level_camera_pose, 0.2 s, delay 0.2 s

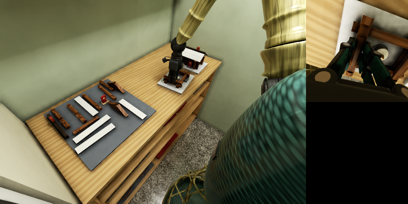R 151 572 767, 0 100 0, 53 0 85, 19. Base. Camera 639, 2 73 69, 100 -3 0
R538643442500600500553500585019 B500500500

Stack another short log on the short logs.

R538645442500600500553500585011
